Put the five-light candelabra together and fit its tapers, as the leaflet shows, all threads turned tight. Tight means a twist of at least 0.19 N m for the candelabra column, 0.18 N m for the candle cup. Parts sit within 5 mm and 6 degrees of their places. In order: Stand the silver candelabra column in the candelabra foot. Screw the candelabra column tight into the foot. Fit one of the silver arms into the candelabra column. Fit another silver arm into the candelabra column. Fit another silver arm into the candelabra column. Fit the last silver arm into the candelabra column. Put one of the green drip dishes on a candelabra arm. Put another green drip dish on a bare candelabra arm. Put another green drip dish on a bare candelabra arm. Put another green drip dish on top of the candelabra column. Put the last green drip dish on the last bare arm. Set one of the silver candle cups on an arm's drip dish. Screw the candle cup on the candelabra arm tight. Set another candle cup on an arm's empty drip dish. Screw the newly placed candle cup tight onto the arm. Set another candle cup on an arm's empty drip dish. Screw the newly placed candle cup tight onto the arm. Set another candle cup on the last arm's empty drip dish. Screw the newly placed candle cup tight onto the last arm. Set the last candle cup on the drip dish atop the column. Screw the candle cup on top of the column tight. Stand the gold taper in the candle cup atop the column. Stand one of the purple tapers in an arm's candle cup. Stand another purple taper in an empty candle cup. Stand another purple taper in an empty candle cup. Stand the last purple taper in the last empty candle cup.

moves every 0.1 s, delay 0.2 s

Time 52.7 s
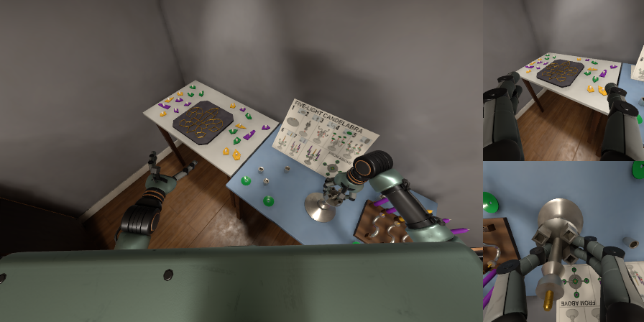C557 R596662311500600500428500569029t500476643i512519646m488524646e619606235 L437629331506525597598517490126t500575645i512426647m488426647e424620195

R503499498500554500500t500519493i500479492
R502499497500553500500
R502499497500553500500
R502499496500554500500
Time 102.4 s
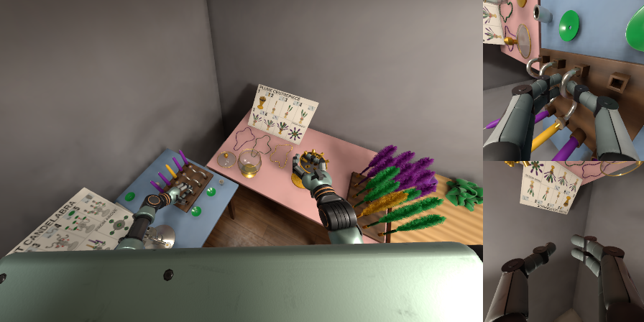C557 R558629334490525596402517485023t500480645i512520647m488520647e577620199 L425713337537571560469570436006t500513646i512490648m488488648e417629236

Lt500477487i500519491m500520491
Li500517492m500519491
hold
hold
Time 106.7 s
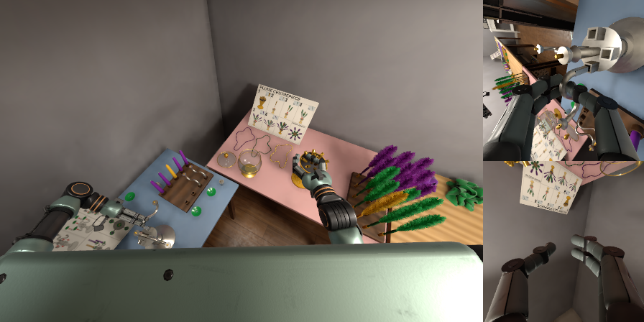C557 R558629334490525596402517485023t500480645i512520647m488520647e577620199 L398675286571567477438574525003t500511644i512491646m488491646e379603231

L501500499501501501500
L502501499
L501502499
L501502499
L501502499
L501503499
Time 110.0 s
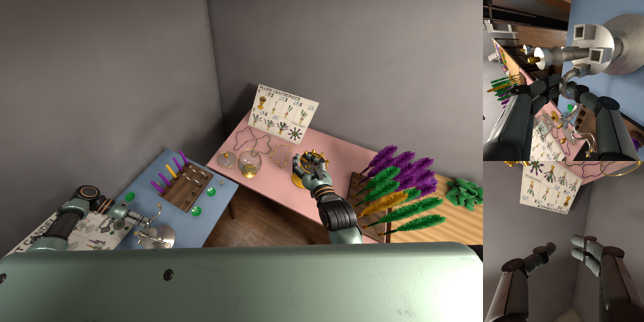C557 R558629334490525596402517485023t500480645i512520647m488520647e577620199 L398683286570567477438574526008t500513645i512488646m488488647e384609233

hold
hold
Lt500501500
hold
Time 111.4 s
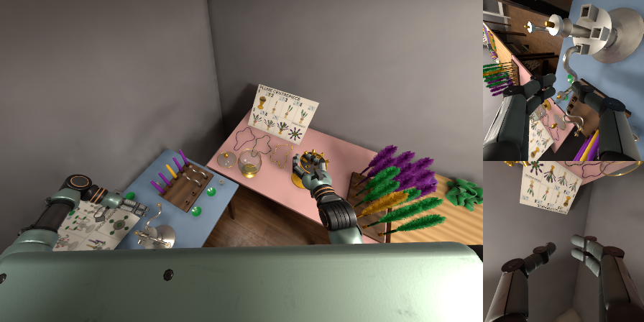C557 R559629334490525596403517485023t500480645i512520647m488520647e577620199 L396675299567573486428568513023t500521645i512481647m488480647e381605236

L537520547501464511500
L540531541500461508500
L542537539501459505500
L541538538500460502500
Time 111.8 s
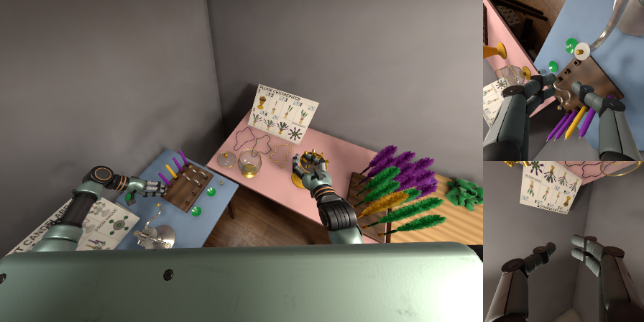C557 R558629334490525596402517486023t500480645i512520647m488520647e577620199 L411682324552583517422555471023t500521645i512481647m488480647e391615237

L540537537500461500500
L531528530500467498500
L521520519500474497500
L511512510500482497500
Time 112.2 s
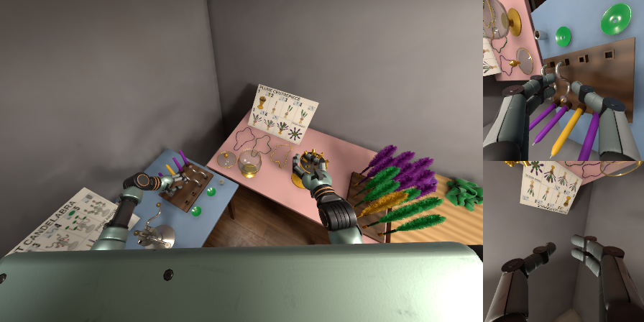C557 R558629334490525596402517486023t500480645i512520647m488520647e577620199 L424696338538584539444555438023t500521645i512481647m488480647e408625238

L506506504500490498500
L502502501500495499500
L501501500
L501500499500499500500
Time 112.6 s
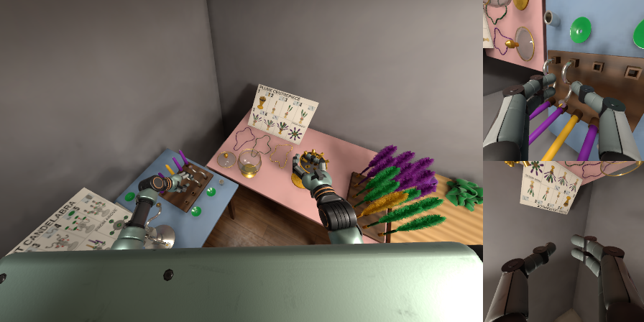C557 R558629334490525596402517485023t500480645i512520647m488520647e577620199 L428700343531583547461556427023t500521645i512481647m488480647e418629240

hold
L501499499
hold
L500501500
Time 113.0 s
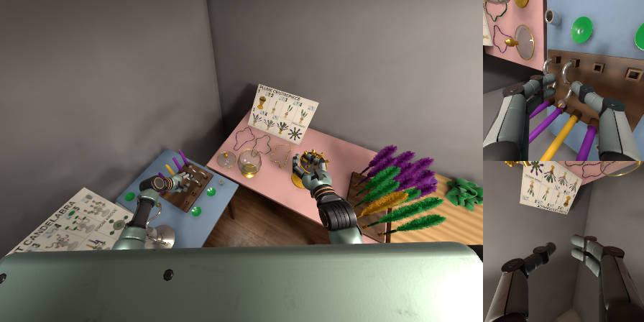C557 R558629334490525596402517485023t500480645i512520647m488520647e577620199 L429700343531583547462556426023t500521645i512481647m488480647e418629240

L502509504
L506517509500499501500
L507519510
L507516509
L505513507500500500500
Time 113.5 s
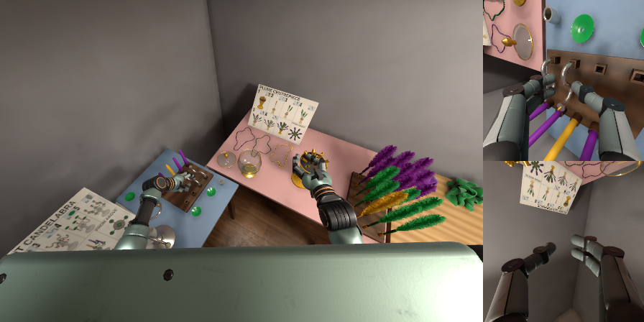C557 R558629334490525596402517485023t500480645i512520647m488520647e577620199 L430705346530583547463556426023t500521645i512481647m488480647e422629245

L504511505
L503509504
L503507503
L502503502
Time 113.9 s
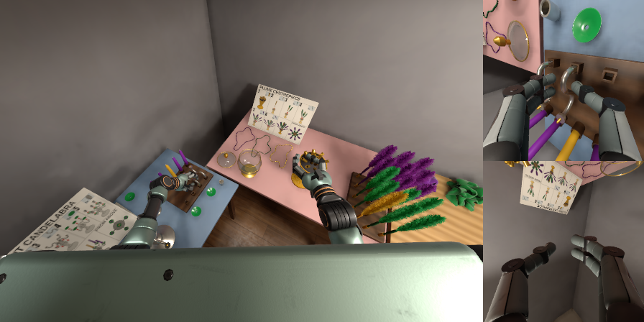C557 R558629333490525596402517485023t500480645i512520647m488520647e577620199 L432711349530583547463556426023t500521645i512481647m488480647e424629249

L501501500
hold
hold
L500499499
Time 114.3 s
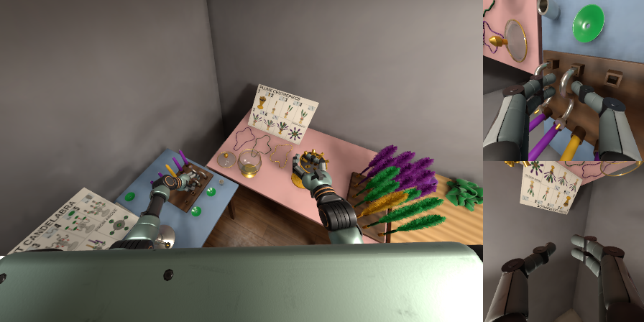C557 R558629334490525596402517485023t500480645i512520647m488520647e577620199 L433713350530583547463556426023t500521645i512481647m488480647e425629251

hold
Lt500496500i500504500m500505500
L500499500i500505500
Lt500496500i500505500m500505500
Lt500496500i500505500m500506500
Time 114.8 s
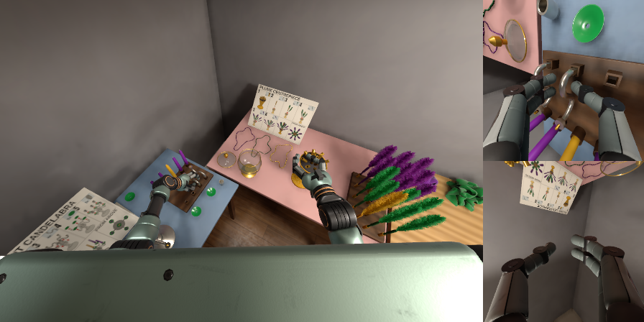C557 R558629334490525596402517485023t500480645i512520647m488520647e577620199 L433713350530583547463556426020t500519645i512482647m488482647e425629251

Lt500496500i500505500m500505500
Lt500496500i500505500m500506500
Lt500496500i500505500m500506500
Lt500501500i500505500m500501499
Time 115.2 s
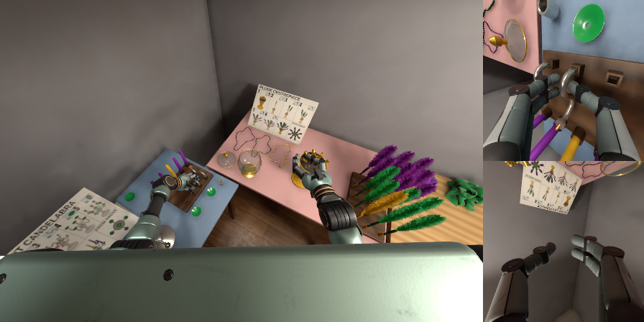C557 R558629334490525596402517485023t500480645i512520647m488520647e577620199 L433713350530583547463556426008t500514645i512489647m488489647e425629252

Lt500499500i500501500m500503499
Lt500490496i500507497m500509496
Lt500480490i500513493m500515493
Lt500476487i500518491m500520491
Lm500519491
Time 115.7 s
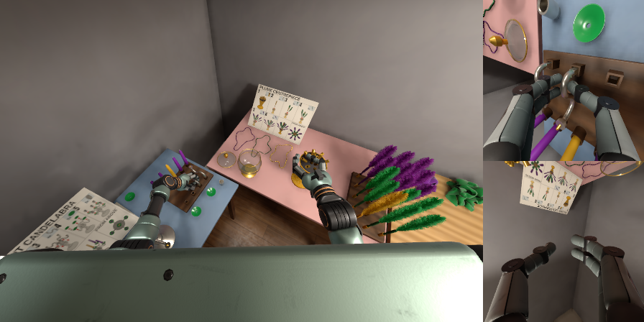C557 R558629334490525596402517485023t500480645i512520647m488520647e577620199 L433713350530583547463556426006t500513646i512491647m488490647e425629252

hold
hold
hold
hold
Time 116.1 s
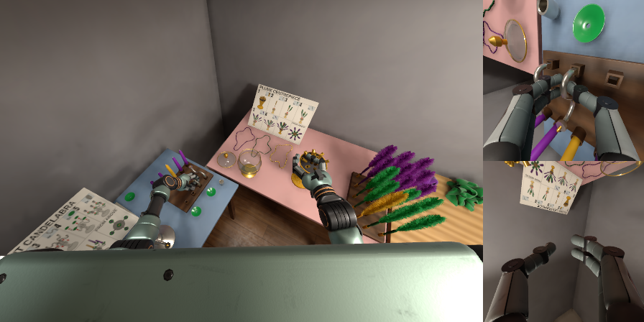C557 R558629333490525596402517485023t500480645i512520647m488520647e577620199 L433713350530583547463556426003t500511645i512492646m488491646e425629252

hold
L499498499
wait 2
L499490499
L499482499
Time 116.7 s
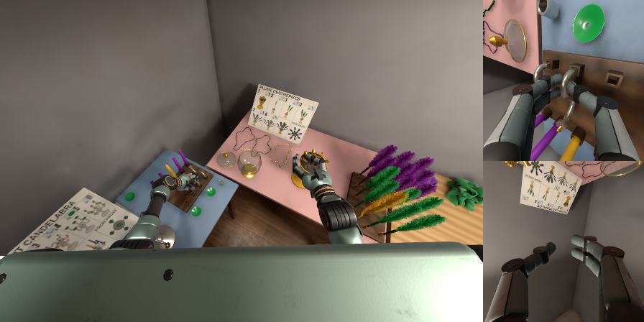C557 R558629333490525596402517485023t500480645i512520647m488520647e577620199 L433713350530583547463556426003t500512645i512492646m488491646e425629251

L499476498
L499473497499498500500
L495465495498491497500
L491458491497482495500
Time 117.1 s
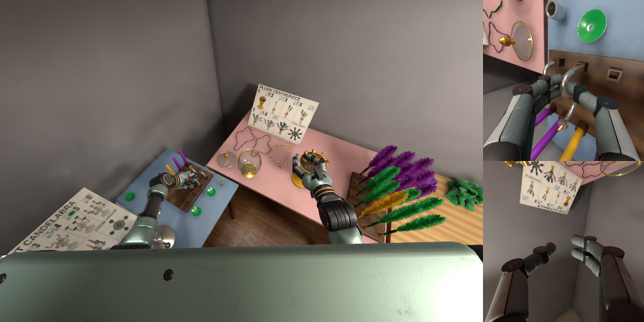C557 R558629333490525596402517485023t500480645i512520647m488520647e577620199 L432706350530583547463556426003t500511644i512492646m488491646e424629249

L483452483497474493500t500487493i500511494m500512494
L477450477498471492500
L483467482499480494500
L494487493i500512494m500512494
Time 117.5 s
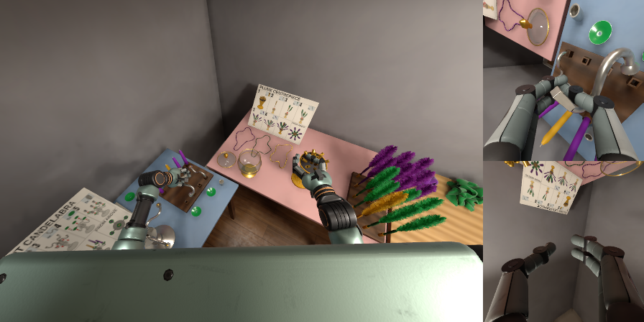C557 R558629333490525596402517485023t500480645i512520647m488520647e577620199 L427688345522583551489554417000t500502641i512498644m488498643e419629238

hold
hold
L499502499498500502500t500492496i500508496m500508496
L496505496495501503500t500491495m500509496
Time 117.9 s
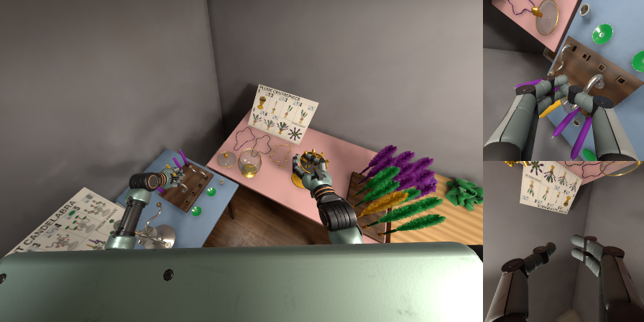C557 R558629334490525596402517485023t500480645i512520647m488520647e577620199 L424682342519582553502554416000t500502641i512498644m488499644e414627232

L493507494493501504500t500488494i500510495m500511495
L492509494492502506500t500486492i500512494m500513494
L492511494492502506500m500513493
L492511494492501505500t500486492i500513494m500513493
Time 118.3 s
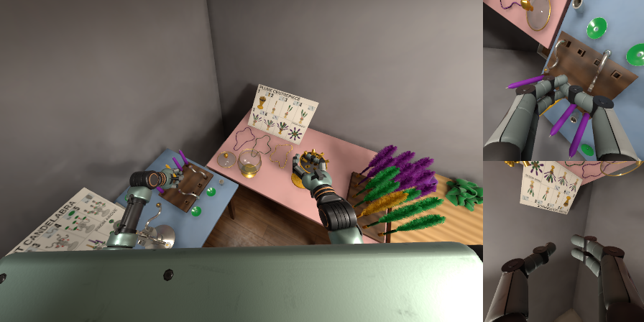C557 R558629334490525596402517485023t500480645i512520647m488520647e577620199 L422685341515587547498548412000t500502641i512498644m488498644e414628234

L492511494493501504500t500488493i500511494m500511494
L492511493494501504500t500494497i500506497m500506497
L492511493496501503500t500501500i500501500m500501500
L491511492496500503500t500506503i500496502m500497502
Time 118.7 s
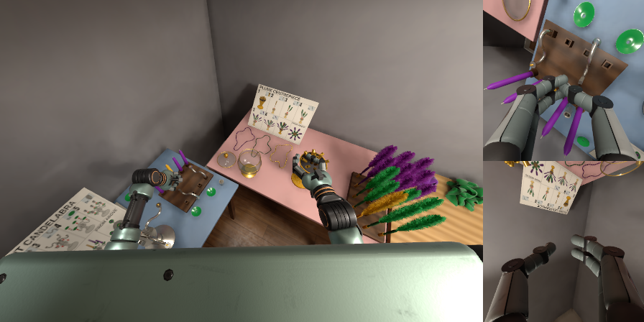C557 R558629334490525596402517485023t500480645i512520647m488520647e577620199 L418690338510592537493538408000t500502641i512498644m488499644e415628237

L491511493t500505502
L492511494498500501500
L494508495i500499500m500499500
L497504496t500493497i500506497m500506497
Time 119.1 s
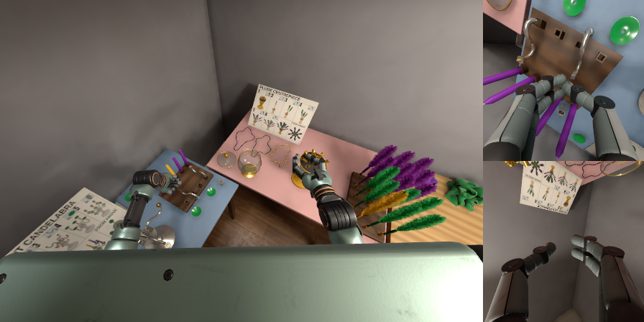C557 R558629334490525596402517485023t500480645i512520647m488520647e577620199 L414696335507594532492533406000t500507644i512495646m488496646e415628238

L498502497t500484491i500513493m500513493
L499501498t500481489i500515492m500515492
Lt500488494i500509496m500510495
Lt500496498i500503499m500504498
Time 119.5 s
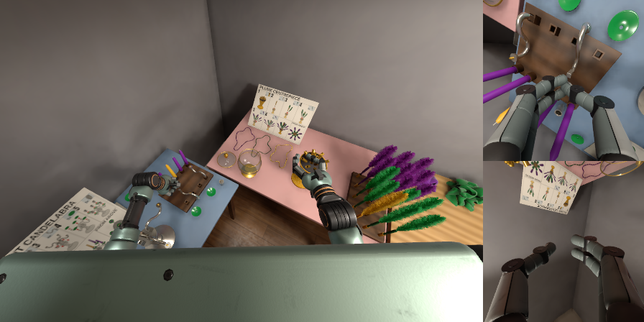C557 R558629334490525596402517485023t500480645i512520647m488520647e577620199 L413698334507595531491532406000t500504642i512498644m488499645e414628238

L500499499t500502501i500498501m500499501
Lt500505502i500496502m500497502
Li500497501m500497501
hold
Lt500497499i500502499m500502499
Lt500488494i500510495m500510495
Lt500480489i500516492m500516492
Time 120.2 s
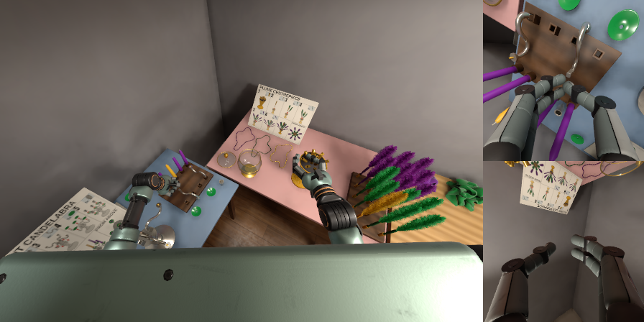C557 R558629334490525596402517485023t500480645i512520647m488520647e577620199 L413698334507595532491532406000t500508644i512495646m488495646e414628238

Lt500485491i500513494m500513493
Lt500492496i500506497m500507497
Lt500499499i500501499m500501499
Lt500505502i500496502m500497502
Lm500497501
hold
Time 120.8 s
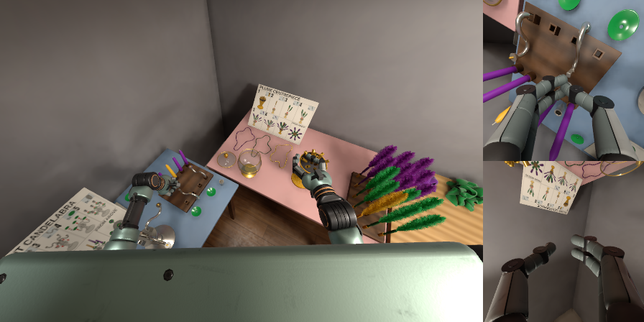C557 R558629334490525596402517485023t500480645i512520647m488520647e577620199 L413698334507595532491532406000t500504642i512497645m488498645e414628238

L501500499
Lt500493496i500506497m500506497
Lt500484491i500513493m500513493
Lt500481489i500516492m500516492
Lt500488494i500509495m500510495
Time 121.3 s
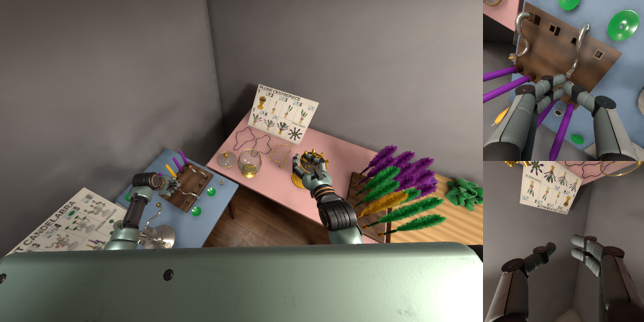C557 R558629334490525596402517485023t500480645i512520647m488520647e577620199 L413698334507595532491532406000t500507643i512496646m488496646e414628238

L506498498503503501500t500493496i500506497m500506497
L516498494509508503500t500503500i500495500m500495500
L525500489514511505500t500515503i500484502m500484502
L530503484518511506500t500519503i500483502m500483502
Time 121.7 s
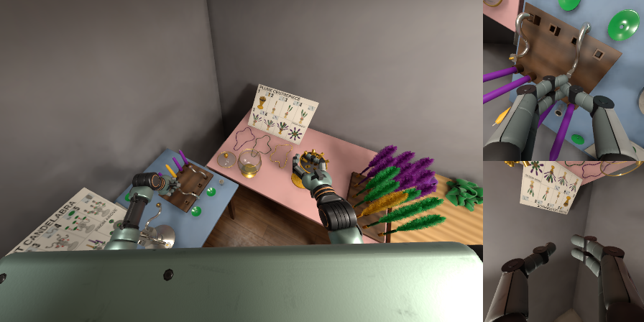C557 R558629334490525596402517485023t500480645i512520647m488520647e577620199 L414698334507594533490533406000t500503642i512498644m488499644e415628237

L528506480518509504500t500515503i500485502m500485502
L521510477516507502500
L514513478514504499500i500497501
L508512482511501497500i500499500m500499500
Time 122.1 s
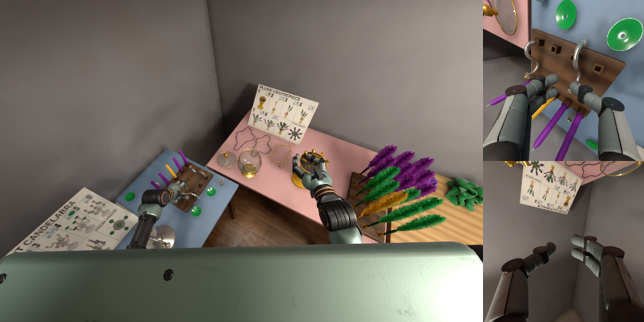C557 R558629334490525596402517485023t500480645i512520647m488520647e577620199 L424699329507585552474552419020t500520644i512482646m488483646e422629222

L505510486508500496500
L503505492505500497500t500499501i500501500m500501500
L501502495
L501501497t500499500
